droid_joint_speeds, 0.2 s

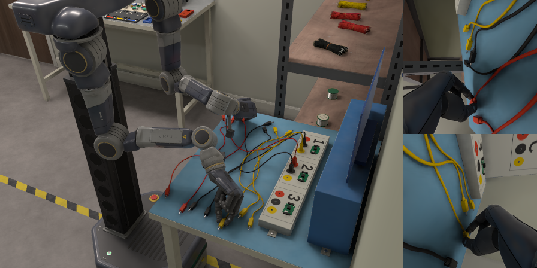R joints -17 9 2 86 -47 -66 9, 510 -256 14, 0 -67 -74, 100 0 1, 0, tips 15 37 124, 16 58 126, 6 44 66, -10 40 58, -21 40 53. L joints -16 6 -14 90 -52 -106 40, 369 233 14, -39 54 -75, -81 -58 0, 0, tips 15 -37 124, 16 -58 127, 6 -44 67, -9 -40 59, -21 -40 53. Torso joints 613. Base. Camera 850 -964 896, -39 70 -59, 89 45 -5

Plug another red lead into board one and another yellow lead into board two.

[0.05, 0.08, 0.07, 0.23, 0.38, -0.13, -0.19, 1.00, 0.000, 0.015, -0.010, 0.000, -0.015, -0.010, 0.000, 0.000, 0.000, -0.004, 0.005, -0.009, 0.000, 0.000, 0.000, 0.06, -0.03, 0.06, 0.35, 0.09, 0.04, -0.07, 1.00, 0.000, -0.015, -0.010, 0.005, 0.010, -0.010, 0.000, 0.000, 0.000, 0.000, 0.000, 0.000, 0.000, 0.000, 0.000, 0.001, 0.000, 0.000, 0.00]
